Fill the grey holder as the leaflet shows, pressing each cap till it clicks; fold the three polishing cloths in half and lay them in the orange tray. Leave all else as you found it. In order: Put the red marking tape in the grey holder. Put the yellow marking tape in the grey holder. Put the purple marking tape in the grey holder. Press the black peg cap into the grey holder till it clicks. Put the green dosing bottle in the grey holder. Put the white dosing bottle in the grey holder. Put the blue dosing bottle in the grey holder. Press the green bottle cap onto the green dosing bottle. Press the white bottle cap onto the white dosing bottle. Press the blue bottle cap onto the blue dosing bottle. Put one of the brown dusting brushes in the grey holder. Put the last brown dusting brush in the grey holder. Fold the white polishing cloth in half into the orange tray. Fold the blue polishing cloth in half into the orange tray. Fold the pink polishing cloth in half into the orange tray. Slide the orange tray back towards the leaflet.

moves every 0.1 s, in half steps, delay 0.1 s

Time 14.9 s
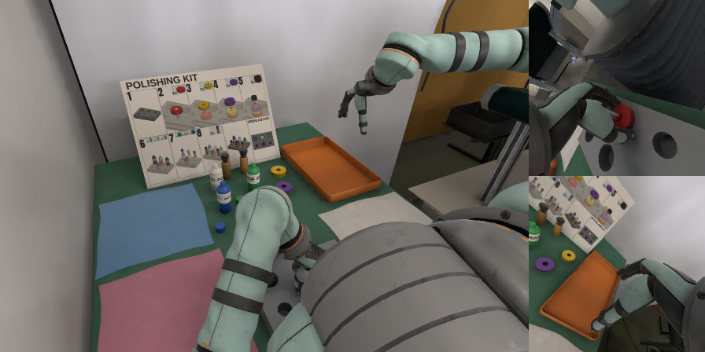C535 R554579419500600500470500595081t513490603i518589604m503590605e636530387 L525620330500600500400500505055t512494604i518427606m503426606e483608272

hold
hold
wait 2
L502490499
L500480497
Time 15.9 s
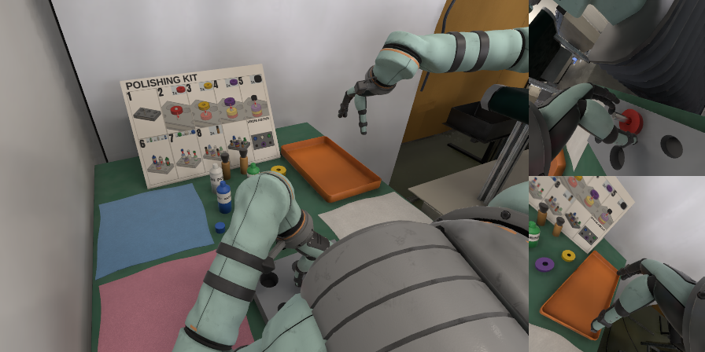C535 R554579419500600500470500595081t513490603i518589604m503590605e636530387 L525609330500600500400500505060t512497604i518424606m503424606e475602278

L499436520500490500500e473470548
L501454536499482498500
L500476552499474498500
L498490563500468500500
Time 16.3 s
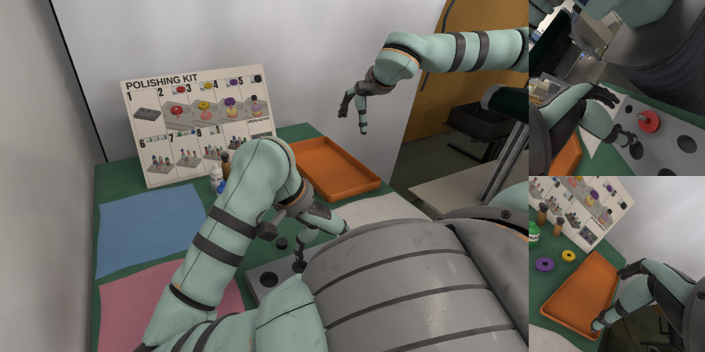C535 R554579419500600500470500595081t513490603i518589604m503590605e636530387 L524600338500600499400500491060t512497604i518424606m503424606e471596288

L498496567502466499500e525512536
L499498569503466500500e530514535
L499498569501466502500e528510536
L499498569501464502500e530508535
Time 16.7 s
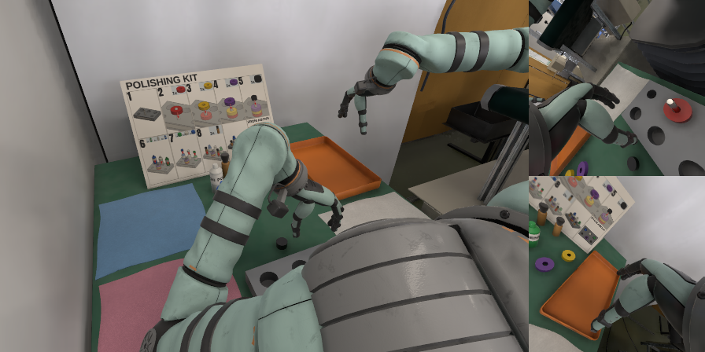C535 R554579419500600500470500595081t513490603i518589604m503590605e636530387 L524599355500600499407500463060t512497604i518424606m503424606e476598296

L499498569503464500500e530508535
L497498568503466500500e533508536
L495500569503466500500e534506537
L495502572503464500500e535504536
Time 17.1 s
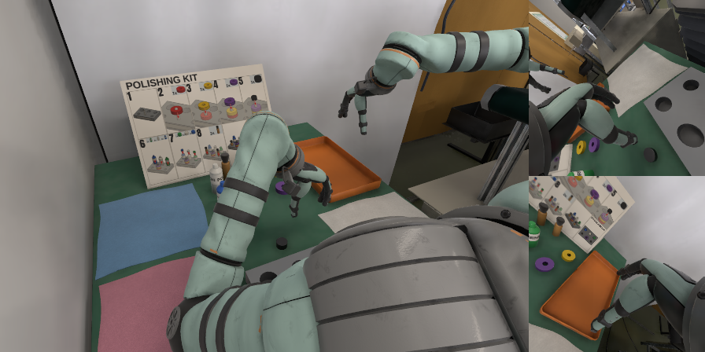C535 R554579419500600500470500595081t513490603i518589604m503590605e636530387 L523600369500600499418500443060t512497604i518424606m503424606e482599304

L495502572501464502500e536502538
L492502572501466502500e536500538
L490504573503466500500e537498535
L490506573503464500500e535496536
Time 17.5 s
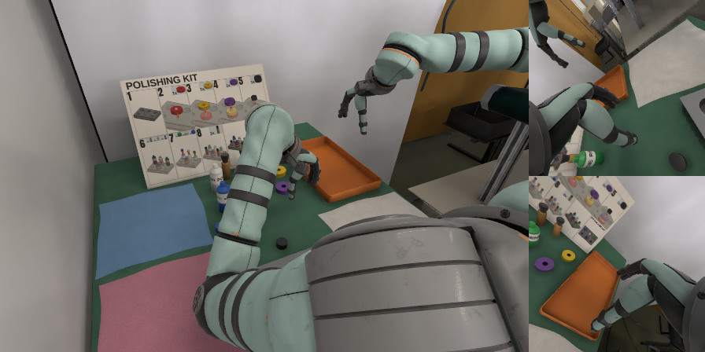C535 R554579419500600500470500595081t513490603i518589604m503590605e636530387 L521601386501600499436500423060t512497604i518424606m503424606e489598312

L488508574502464503500e534492537
L488510577502466503500
L488508577503466500500
L487510575503464500500
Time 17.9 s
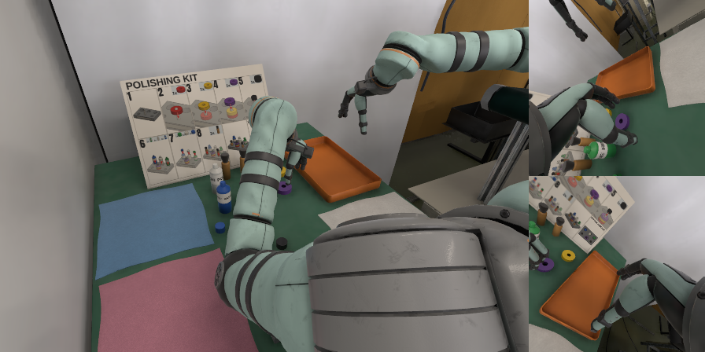C535 R554579419500600500470500595081t513490603i518589604m503590605e636530387 L518603403501600499458499409060t512497604i518424606m503424606e495595321

L484510575502464503500
L486508574502466503500
L488510567503466500500
L489512561503466500500e507462534
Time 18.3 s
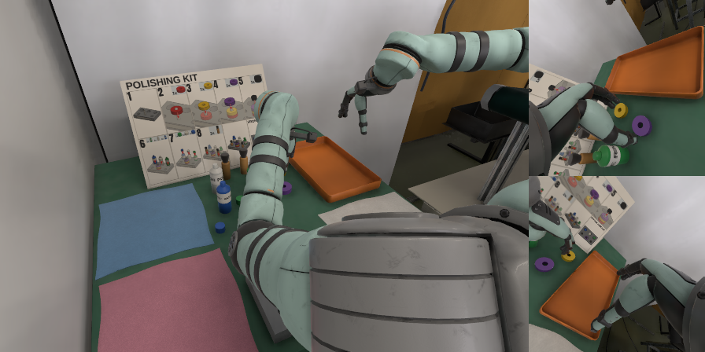C535 R554579419500600500470500595081t513490603i518589604m503590605e636530387 L515606420501600499483499401060t512497604i518424606m503424606e500588330

L490518559502474503500e505458535
L490526559504482502500e515458536
L492532552503486500500
L494532541501490502500
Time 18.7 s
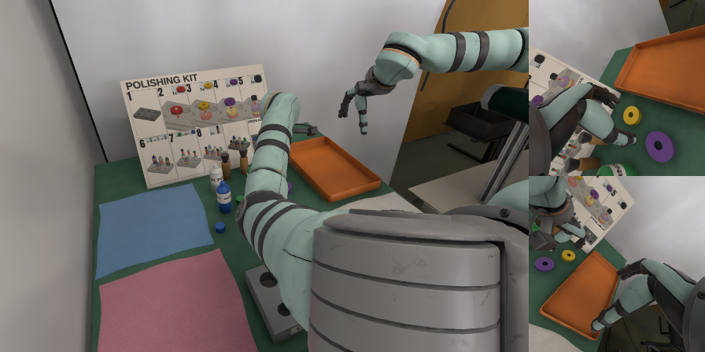C535 R554579419500600500470500595081t513490603i518589604m503590605e636530387 L513611433501600499499499400060t512497604i518424606m503424606e503579338

L496530529501492502500
L497524524503494500500
L498516514503496500500
L499510506
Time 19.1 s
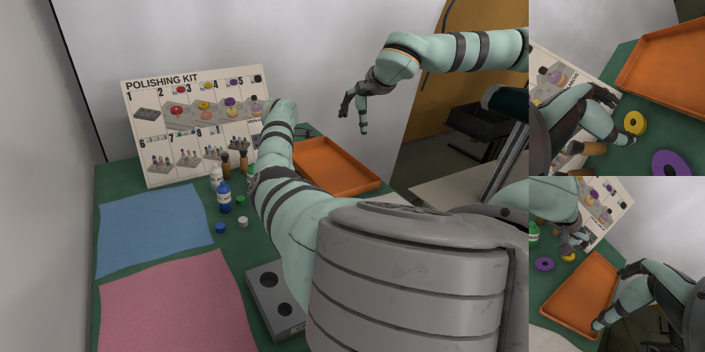C535 R554579419500600500470500595081t513490603i518589604m503590605e636530387 L512617440500600500504500400060t512497604i518424606m503424606e507572342

hold
hold
hold
hold
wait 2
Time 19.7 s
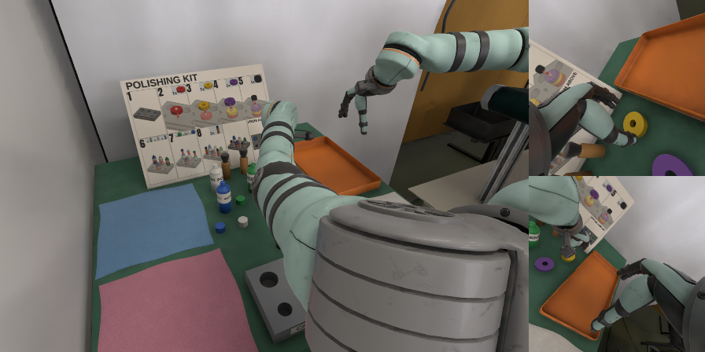C535 R554579419500600500470500595081t513490603i518589604m503590605e636530387 L512618440500600500504500400060t512497604i518424606m503424606e507572343

hold
L501504494
L500510493
L500518493
L499524496
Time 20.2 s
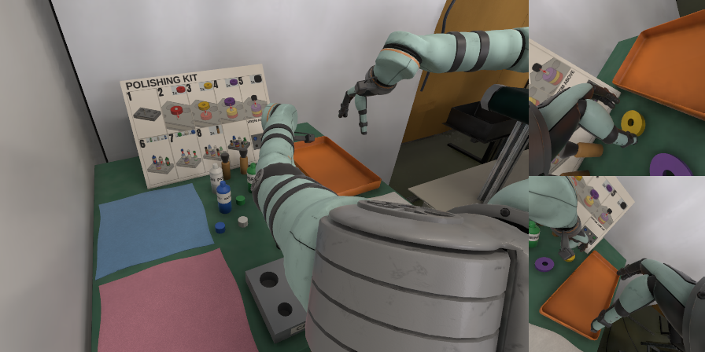C535 R554579419500600500470500595081t513490603i518589604m503590605e636530387 L512622440500600500504500400060t512497604i518424606m503424606e508573343

L499524496
L500520493
L500516493
L501512494
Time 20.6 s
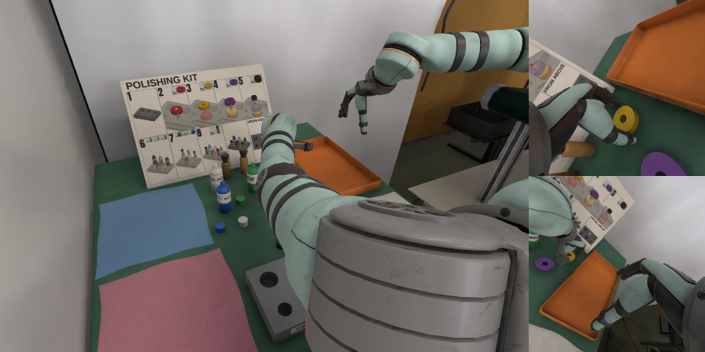C535 R554579419500600500470500595081t513490603i518589604m503590605e636530387 L512627440500600500504500400060t512497604i518424606m503424606e509572343

L501506494
L501500494
hold
hold
Lt500494500i500504500m500505500
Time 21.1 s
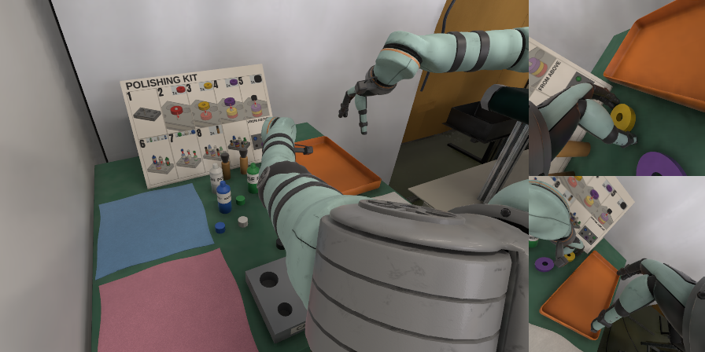C535 R554579419500600500470500595081t513490603i518589604m503590605e636530387 L512628440500600500504500400060t512497604i518424606m503424606e510572343

hold
Li500504500
Lt500495500i500504500m500505500
Lt500496500i500504500m500505500
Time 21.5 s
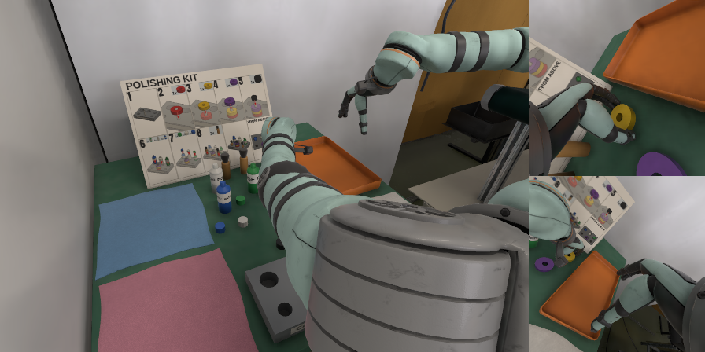C535 R554579419500600500470500595081t513490603i518589604m503590605e636530387 L512628440500600500504500400050t512491604i518429606m503428606e510572343

Lt500496500i500505500m500505500
Lt500496500i500505500m500505500
Lt500496500i500505500m500506500
Lt500501500i500500499
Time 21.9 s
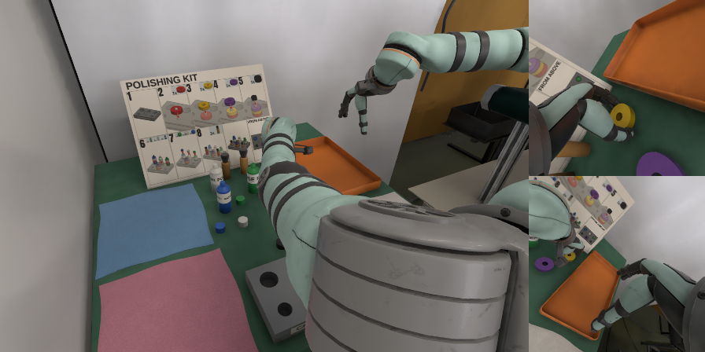C535 R554579419500600500470500595081t513490603i518589604m503590605e636530387 L512628440500600500504500400042t512488605i518434605m503433606e510572343

Lm500506500
Lt500497500i500502500m500502500
Lt501489499i500507500m500503499
Lt501483497i500511499m500504498
Lt501482497i499511498m500506498
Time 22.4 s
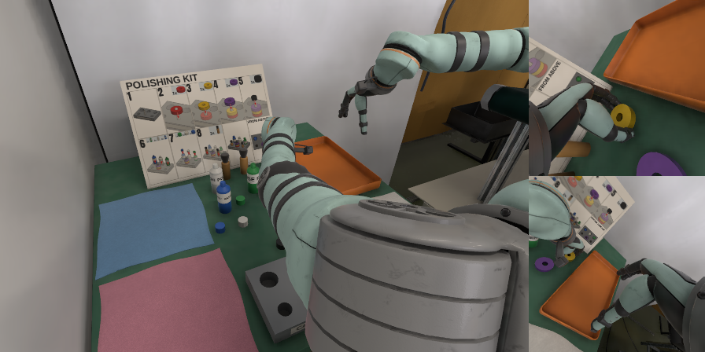C535 R554579419500600500470500595081t513490603i518589604m503590605e636530387 L512628440500600500504500400040t513487604i518435605m503434605e510572343

Li499512498m500506499
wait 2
Lt501483497
hold
L500496493
hold
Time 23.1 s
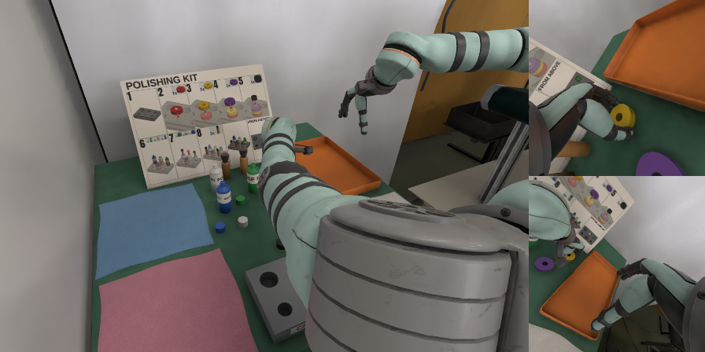C535 R554579419500600500470500595081t513490603i518589604m503590605e636530387 L512628439500600500504500400039t512487604i518435605m503435605e510572343

hold
L500488493t501488498i500508499m501504499
L501478492
L503462490
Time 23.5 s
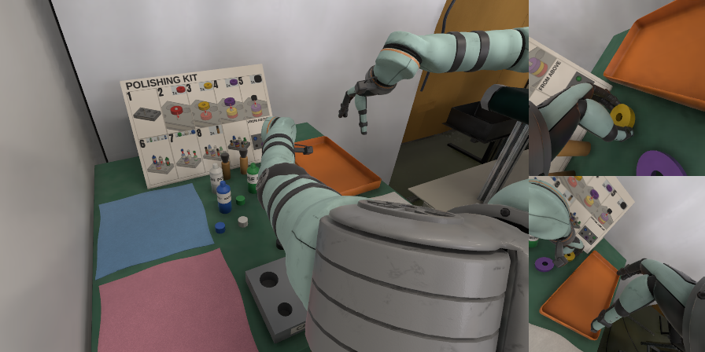C535 R554579419500600500470500595081t513490603i518589604m503590605e636530387 L512627439500600500504500400039t512487604i518435605m503434605e508574342

L502446489
L503432476t501487498m500505499
L506428464t501485498i499510499
L508446455497514500500t501483497i499511498m500506499
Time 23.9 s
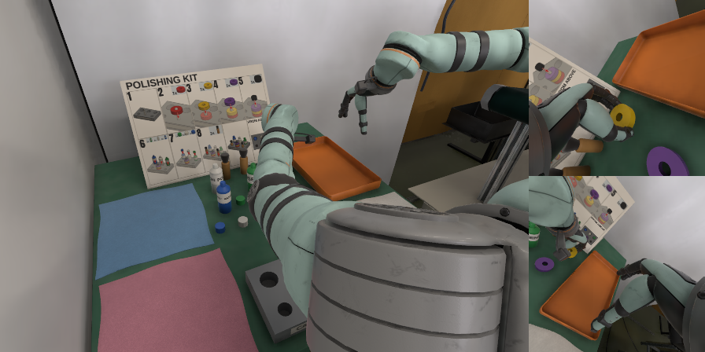C535 R554579419500600500470500595081t513490603i518589604m503590605e636530387 L512615436500600501504501400039t512487604i518435605m503434605e504579338

L508466448497528500500
L508476435500534500500
L508482424500536500500t502483497e466538458
L510484417497538500500
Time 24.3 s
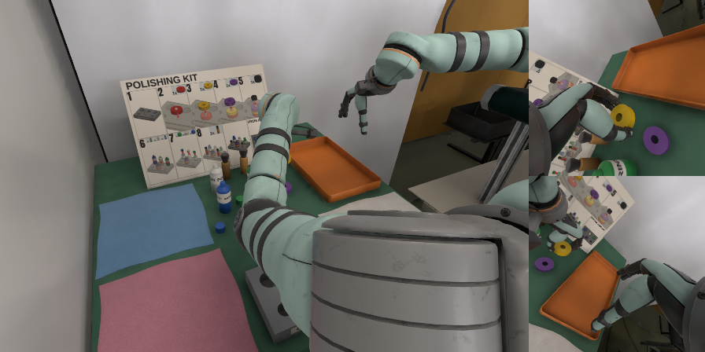C535 R554579419500600500470500595081t513490603i518589604m503590605e636530387 L514608423500600501484501401039t512487604i518436605m503435606e498587330

L512484416497538500500
L510484417499536498500
L511482419497536500500
L511482419497538500500
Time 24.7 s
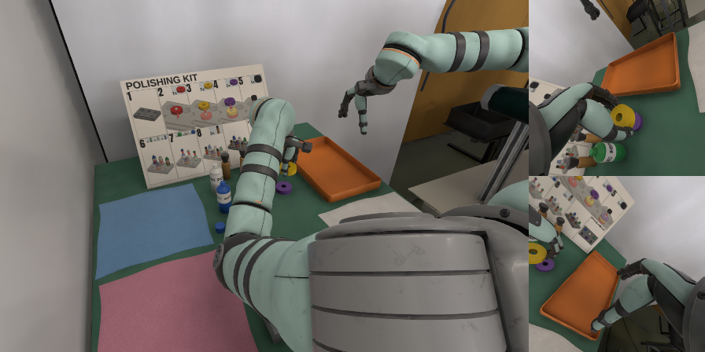C535 R554579419500600500470500595081t513490603i518589604m503590605e636530387 L517604403499600501454501411039t512487604i518436605m503435606e491594320

L511484419496538498500
L511486419496536498500
L511486421497538500500e473506468
L510488424499538498500e475504471
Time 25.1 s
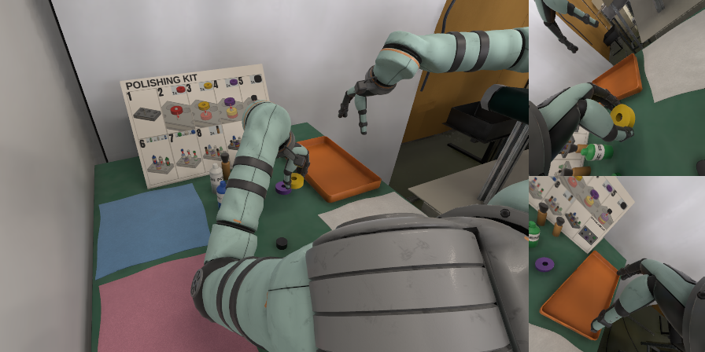C535 R554579419500600500470500595081t513490603i518589604m503590605e636530387 L519601385499600501431500427039t512487604i518436605m503435606e484596311

L510488424499536498500e471500469
L511490419497536500500e469496466
L510492413497538500500e468496461
L510494410496538498500e468496459
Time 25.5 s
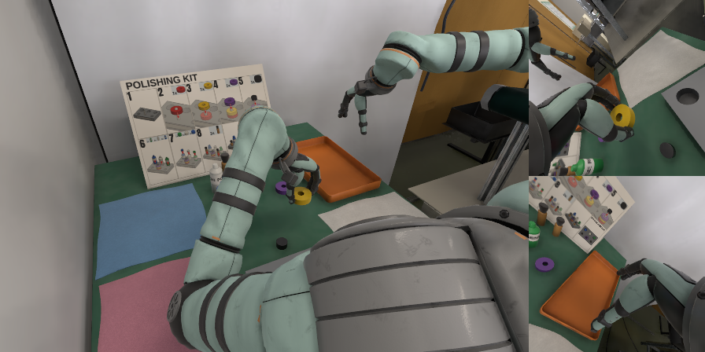C535 R554579419500600500470500595081t513490603i518589604m503590605e636530387 L521600370499600501416500446039t512487604i518436605m503435606e477596302

L511494414496538498500e471494462
L510496417497536500500e474492462
L509498418497536500500e476492463
L508498421497536500500e479492466
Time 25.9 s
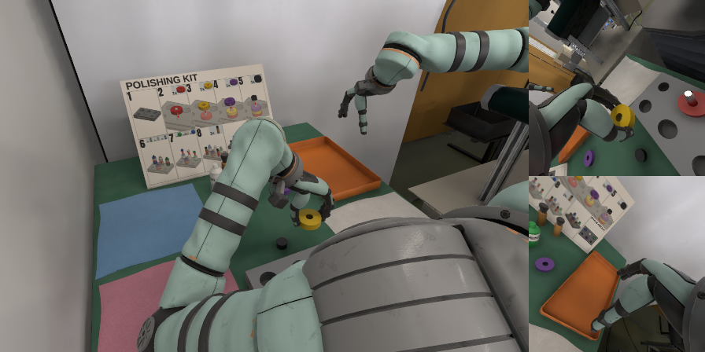C535 R554579419500600500470500595081t513490603i518589604m503590605e636530387 L523599351499600501404500471039t512487604i518436605m503435606e472595293

L510498427497534500500e481492469
L508498435497532500500e483492475
L507498444496528498500
L506504457496520498500
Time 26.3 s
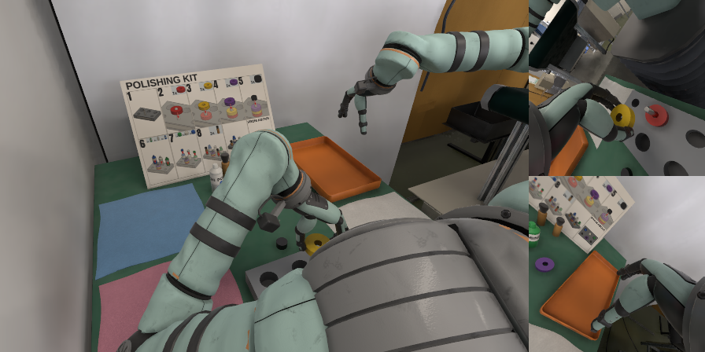C535 R554579419500600500470500595081t513490603i518589604m503590605e636530387 L524599336499600501400499496039t512487604i518436605m503435606e468594286

L505508469499514498500
L505516479t501485498i500509499m500505499
L505522487t501488498i500508499m500504499
L503518490
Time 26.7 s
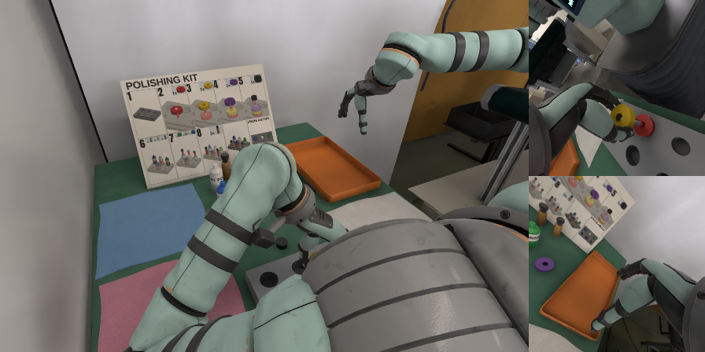C535 R554579419500600500470500595081t513490603i518589604m503590605e636530387 L525602330500600500400500504039t512487605i518435605m503435606e469596281

L501510494
L502504499
hold
hold
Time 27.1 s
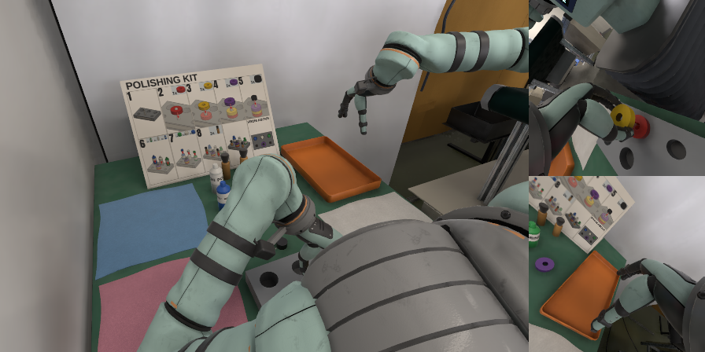C535 R554579419500600500470500595081t513490603i518589604m503590605e636530387 L525605329501600500400501504039t512487604i518435605m503435606e470597280

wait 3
L503498500
L502498503
hold
hold
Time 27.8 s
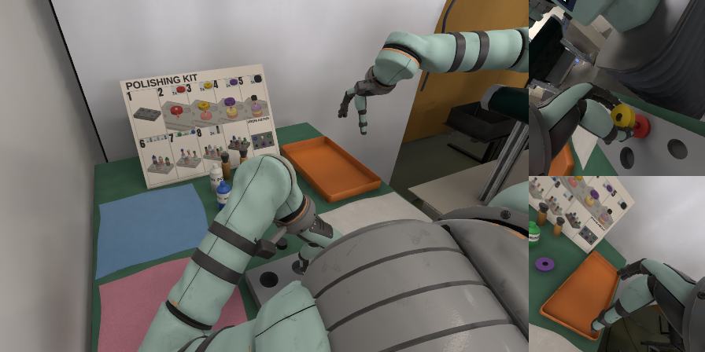C535 R554579419500600500470500595081t513490603i518589604m503590605e636530387 L525605330500600500400500504039t512487604i518435605m503435606e470597280

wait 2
L500500497
L502502499e508508501
L500504500501500502500e508508501
L500506500e506506498
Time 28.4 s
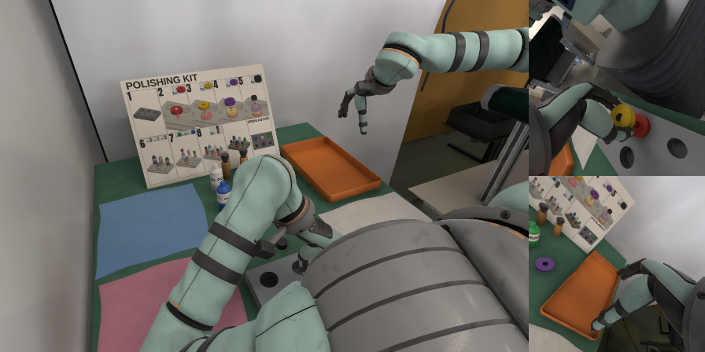C535 R554579419500600500470500595081t513490603i518589604m503590605e636530387 L525606330500600500400500504039t512487604i518435605m503435606e471598280

L502508499e508506497
L500508497e508506497
L500508497e508504497
L502506499t502487498i499509498e506504498
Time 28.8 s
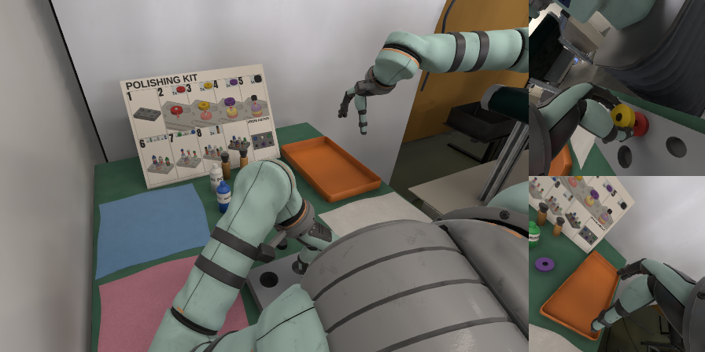C535 R554579419500600500470500595081t513490603i518589604m503590605e636530387 L525608330500600500400500504039t512487604i518435605m503434606e472600278

L502504499t502488498m501504499e504502499
Le503502500
L502500499i499508499
hold
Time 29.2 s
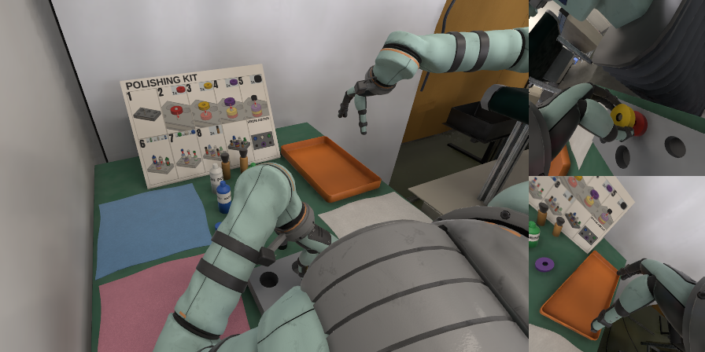C535 R554579419500600500470500595081t513490603i518589604m503590605e636530387 L525609330500600500400500504039t513487604i518435605m504434605e473600278

hold
hold
L500500497
L500502497
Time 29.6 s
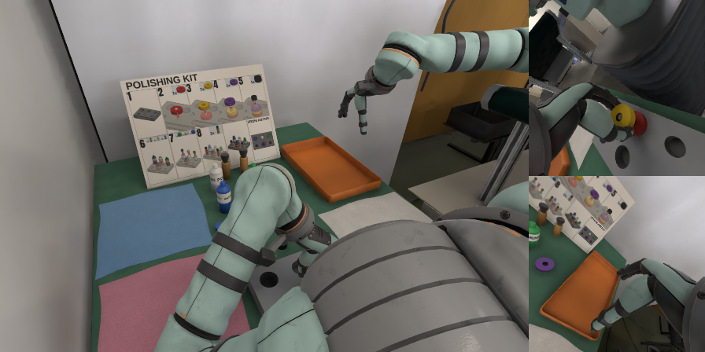C535 R554579419500600500470500595081t513490603i518589604m503590605e636530387 L525610330500600500400500504040t513487604i518435605m504434605e473600277

L502508499
L502512499
L500516497
L500518497
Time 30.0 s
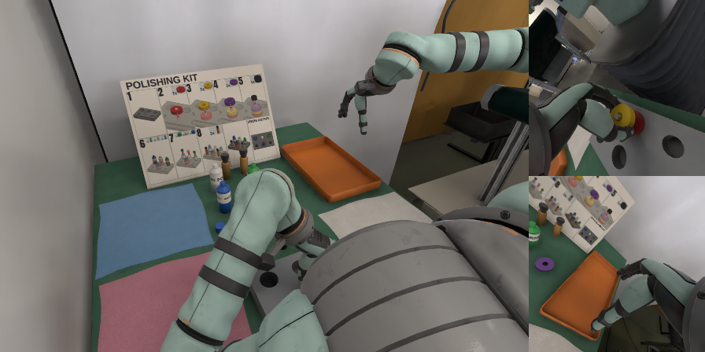C535 R554579419500600500470500595081t513490603i518589604m503590605e636530387 L525614330500600500400500504039t513487604i518435605m504434605e475602276

L502516499
L502512499t500488499
L500506497e510508498
L500502497e510506500
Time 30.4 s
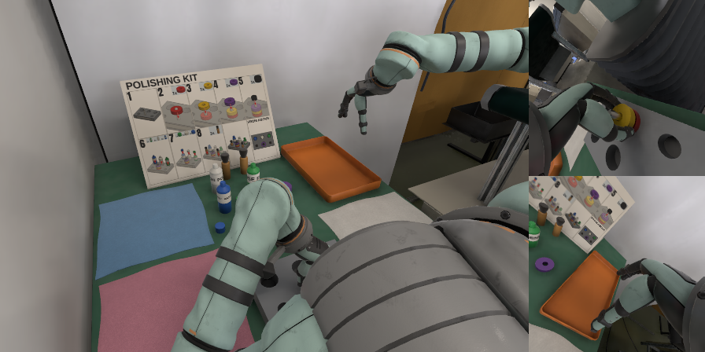C535 R554579419500600500470500595081t513490603i518589604m503590605e636530387 L525616330500600500400500504040t512487605i518435605m504434605e477604274

L502500499
hold
hold
Lt501491499i500506499m500503500
Lt500497500i500502500m500501500
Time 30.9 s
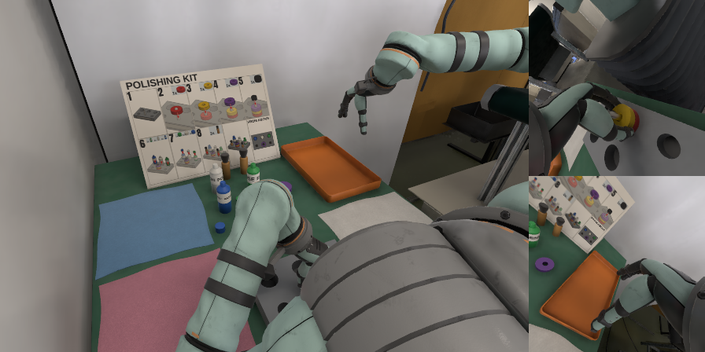C535 R554579419500600500470500595081t513490603i518589604m503590605e636530387 L525617330500600500400500504040t512487605i518435605m504434606e478604274

Lt500501500i500499500m500499500
Lt500501500i500499500m500499500
Lt500502500i500498500m500498500
Lt500502500i500498500m500497500
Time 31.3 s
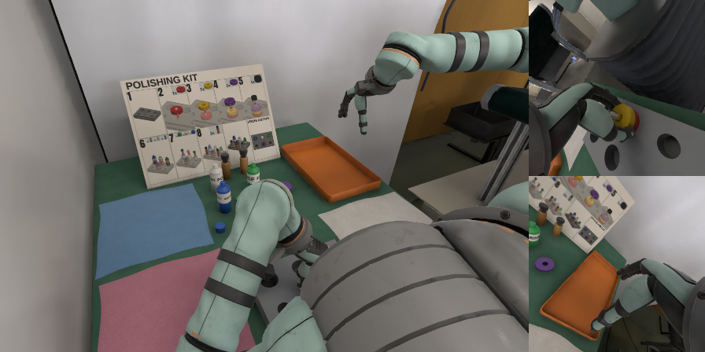C535 R554579419500600500470500595081t513490603i518589604m503590605e636530387 L525617330500600500400500504043t512489605i518433605m503433606e478604274

Lt500506500i500495500m500494500
Lt500508500i500492500m500493500
hold
hold
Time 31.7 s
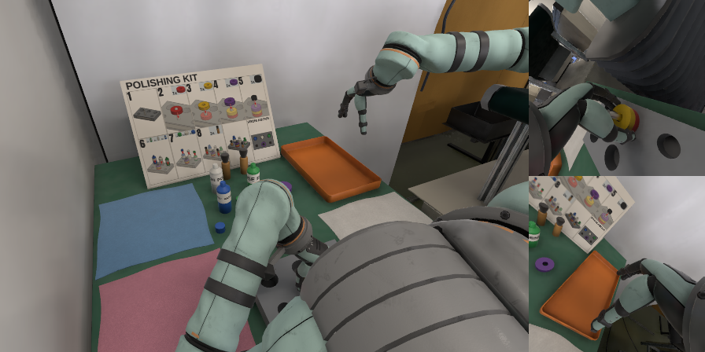C535 R554579419500600500470500595081t513490603i518589604m503590605e636530387 L525617330500600500400500504056t512495605i518427605m503426606e478604274

hold
hold
L502490499
L502480499
L500468497
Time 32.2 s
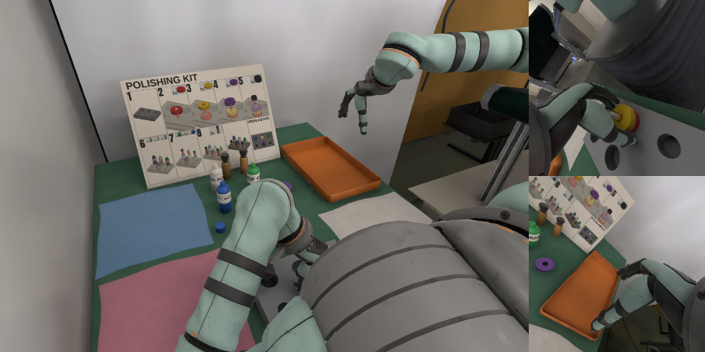C535 R554579419500600500470500595081t513490603i518589604m503590605e636530387 L525615330500600500400500504060t512497605i518425605m503425606e476603275

L502454499
L502438503e466464541
L501432512e465460551
L499450530499488498500e482474547
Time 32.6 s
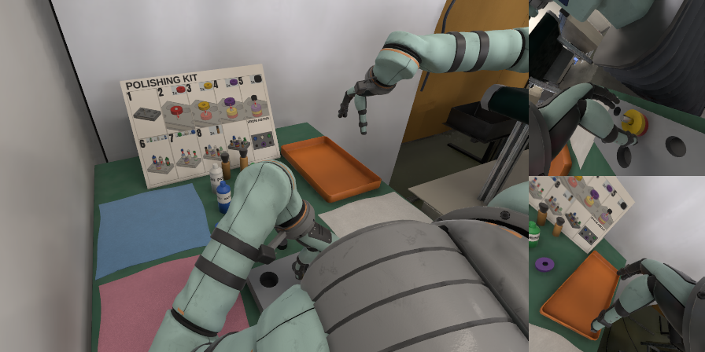C535 R554579419500600500470500595081t513490603i518589604m503590605e636530387 L525604331499600501400499504060t512497605i518425605m503425606e469596283

L498474550499474498500e502492540
L497488566500468500500e512502538
L497494573500468500500e520506539
L495498577501466502500e524508542
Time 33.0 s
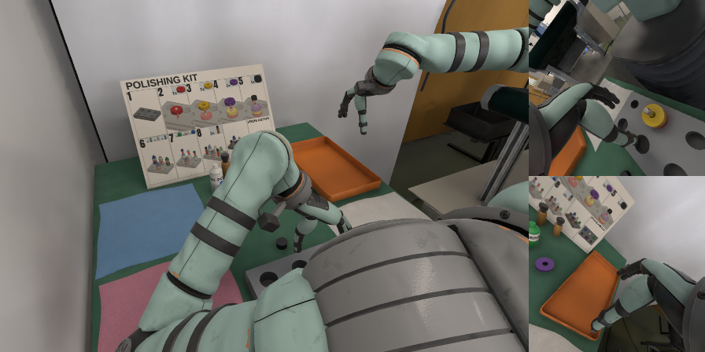C535 R554579419500600500470500595081t513490603i518589604m503590605e636530387 L524599345500600499402500482060t512497605i518425605m503425606e470595292

L495498577503466500500e526508540
L495498577503466500500e528508539
L495500577503464500500e530508540
L494504575503464500500e531508537
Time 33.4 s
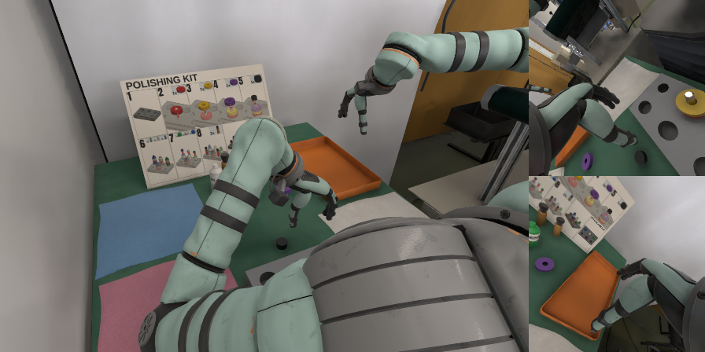C535 R554579419500600500470500595081t513490603i518589604m503590605e636530387 L523599361500600499408500460060t512497605i518425605m503425606e476596301

L493504573501466502500e533506536
L493504571501466502500e534506535
L492506569503464500500e535506532
L492508569504464502500e535506529
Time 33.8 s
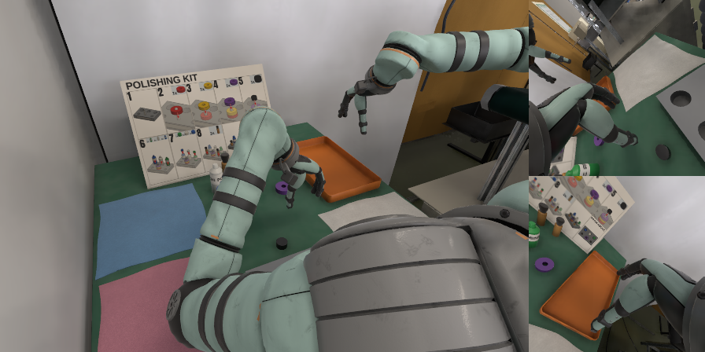C535 R554579419500600500470500595081t513490603i518589604m503590605e636530387 L521601379501600499424500435060t512497605i518425605m503425606e482596309

L491508567504466502500e535502532
L491510567503466500500e533500530
L490512566501464502500e532496531
L490510566501466502500e532494531
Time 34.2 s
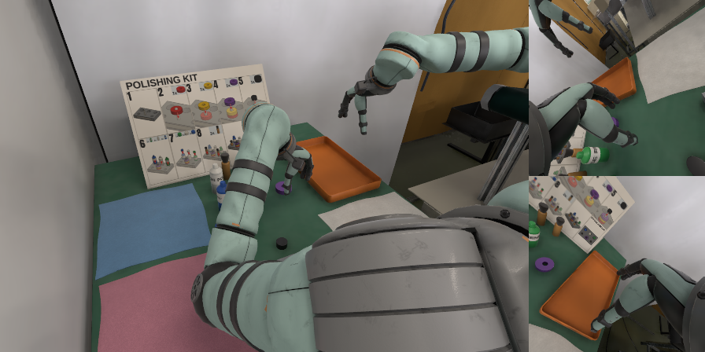C535 R554579419500600500470500595081t513490603i518589604m503590605e636530387 L518604395500600499444499417060t512497605i518425605m503425606e489596316

L490512563503466500500
L492512552504468502500
L495512542502470503500
L495520542501478502500
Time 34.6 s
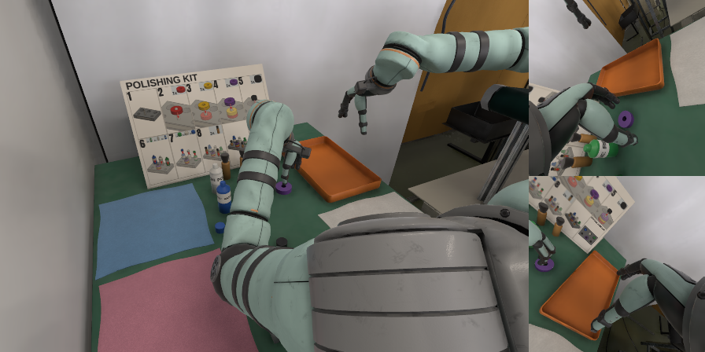C535 R554579419500600500470500595081t513490603i518589604m503590605e636530387 L517606406500600499462500407060t512497605i518425605m503425606e494594322

L494528543501484502500
L495534538501488502500
L496534529503490500500
L498528518503492500500
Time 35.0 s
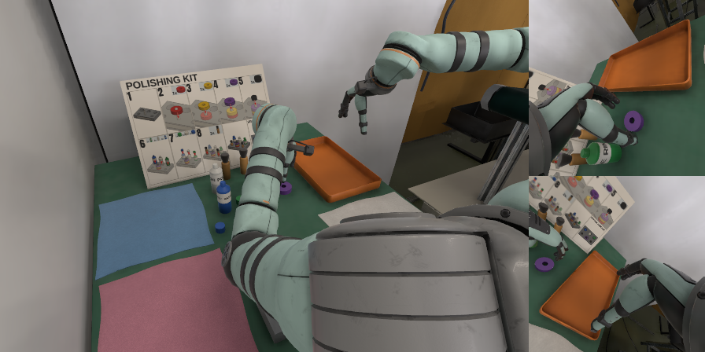C535 R554579419500600500470500595081t513490603i518589604m503590605e636530387 L515613415500600499474499404060t512497605i518425605m503425606e497592325

L499522513501494502500
L499514508501496502500
L501508504
L501502502500498500500
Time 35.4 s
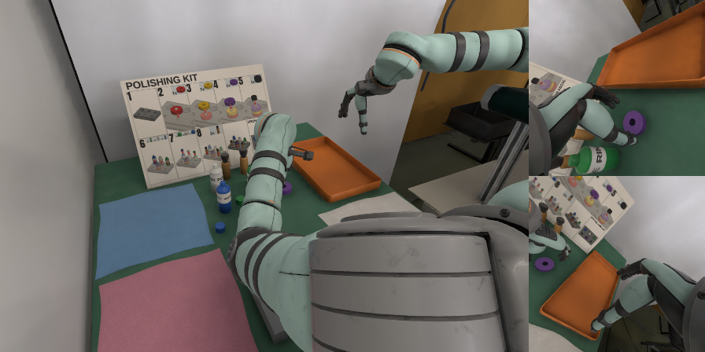C535 R554579419500600500470500595081t513490603i518589604m503590605e636530387 L515618419500600500478500403060t512497605i518425605m503425606e499592326

hold
hold
hold
L500504497
